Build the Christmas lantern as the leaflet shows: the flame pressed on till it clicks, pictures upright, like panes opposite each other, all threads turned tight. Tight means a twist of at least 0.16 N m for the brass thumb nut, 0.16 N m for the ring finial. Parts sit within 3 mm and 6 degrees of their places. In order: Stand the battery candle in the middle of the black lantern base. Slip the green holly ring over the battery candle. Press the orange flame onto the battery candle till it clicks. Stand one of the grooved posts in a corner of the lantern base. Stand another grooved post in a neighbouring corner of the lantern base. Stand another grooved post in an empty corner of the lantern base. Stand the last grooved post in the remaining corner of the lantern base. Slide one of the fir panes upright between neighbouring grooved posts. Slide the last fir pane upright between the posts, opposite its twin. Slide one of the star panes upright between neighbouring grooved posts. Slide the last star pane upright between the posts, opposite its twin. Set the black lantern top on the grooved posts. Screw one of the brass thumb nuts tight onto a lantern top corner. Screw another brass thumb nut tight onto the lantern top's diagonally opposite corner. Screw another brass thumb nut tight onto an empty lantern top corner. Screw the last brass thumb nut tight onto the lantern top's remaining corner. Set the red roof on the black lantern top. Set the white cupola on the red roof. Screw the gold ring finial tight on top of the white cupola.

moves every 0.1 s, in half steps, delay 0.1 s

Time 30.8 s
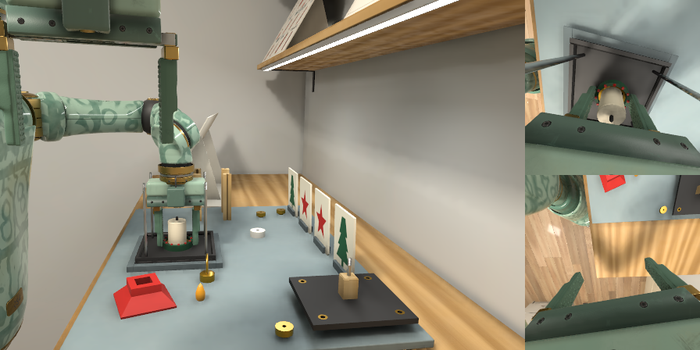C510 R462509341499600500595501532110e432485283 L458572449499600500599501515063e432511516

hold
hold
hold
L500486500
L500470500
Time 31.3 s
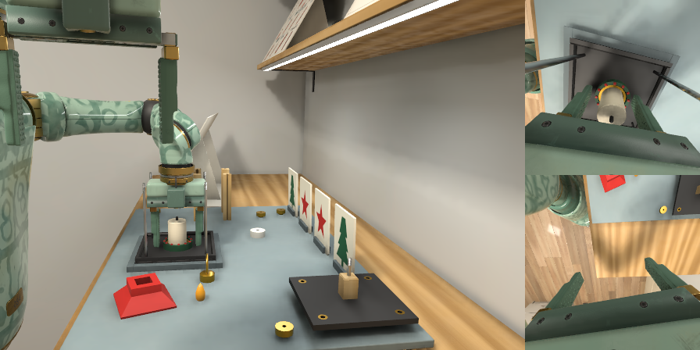C510 R462509341499600500595501532110e432485283 L457572449499600500599501515071e432511516

L500446502
L501424504500500500467
L508410501
L517404494
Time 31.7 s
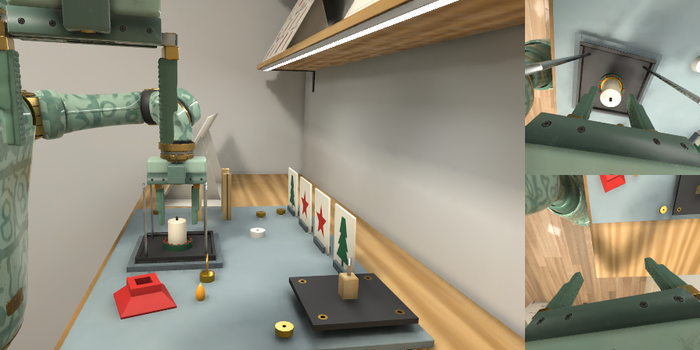C510 R462509341499600500595501532110e432485283 L458561449499600500599501515053e431504516

L527404482
L533412471
L539430455
L543450442
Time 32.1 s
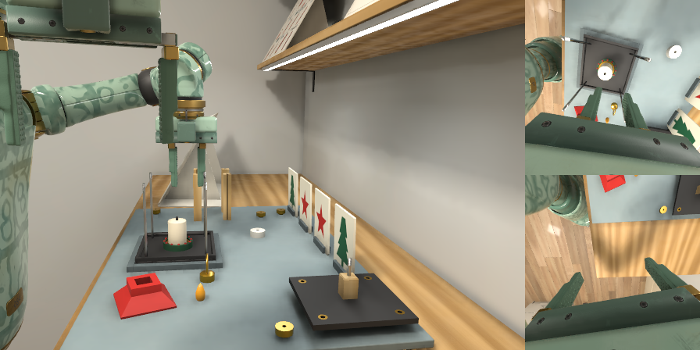C510 R462509341499600500595501532110e432485283 L465539445499600500599501515038e433492511

L541480429
L535510418
L527538417
L520554420
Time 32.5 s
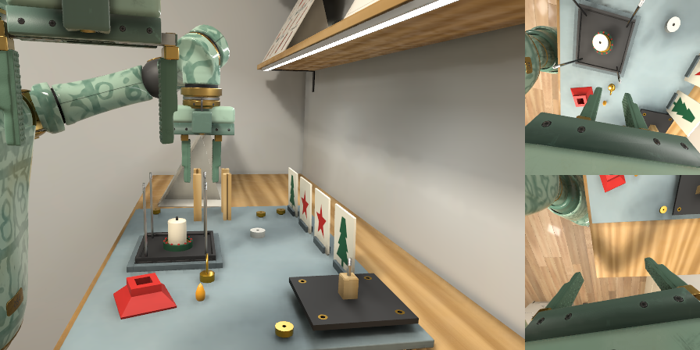C510 R462509341499600500595501532110e432485283 L473537429499600501599501515038e441488495

L514566423
L507572428498500498500
L502578434e523560445
L499576437
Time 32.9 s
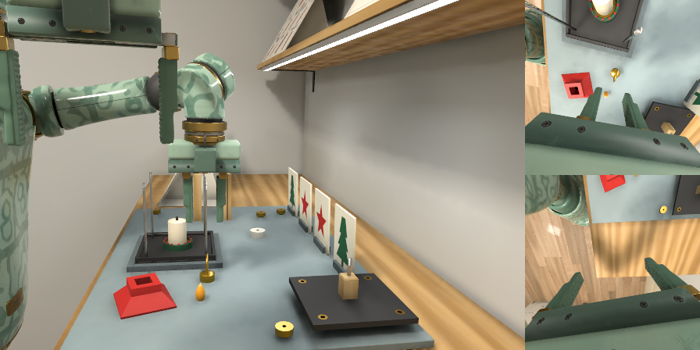C510 R462509341499600500595501532110e432485283 L476551413499600501599501515038e448495480

L498568447
L496556459
L498540471
L499524482
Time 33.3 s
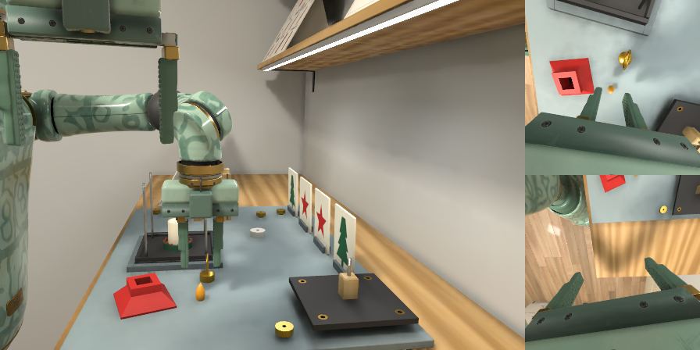C510 R462509341499600500595501532110e432485283 L476564402499600501599501515038e451505470

L499510492
hold
hold
hold
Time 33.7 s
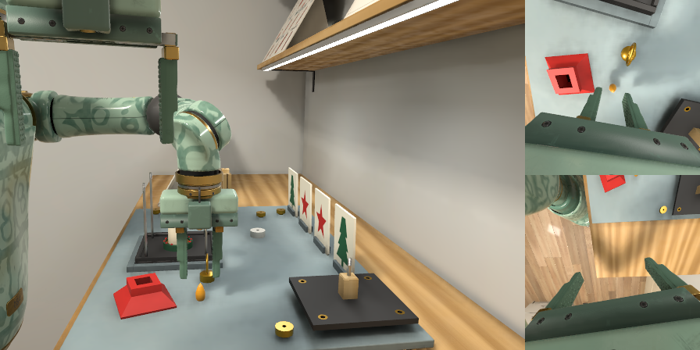C510 R462509341499600500595501532110e432485283 L476567400500600501599500515038e451507468

hold
L498510500
L500520502
L500530502
L500536500
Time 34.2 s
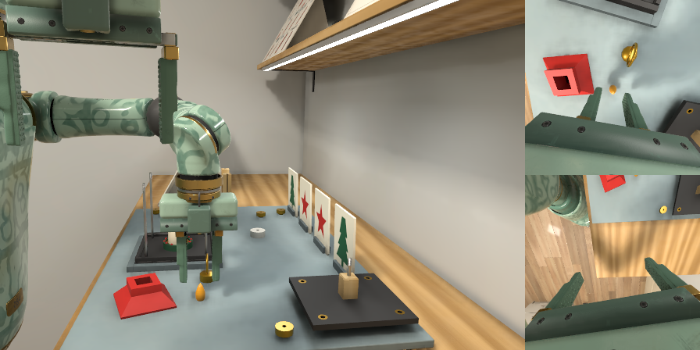C510 R462509341499600500595501532110e432485283 L476569400500600501599500515038e451509468

L498530500
L498518500
hold
hold
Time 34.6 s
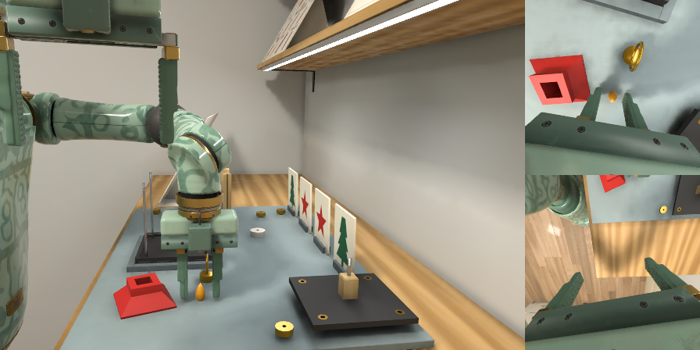C510 R462509341499600500595501532110e432485283 L476575400500600501599500514038e451513468

L500500500500500500462
hold
hold
hold
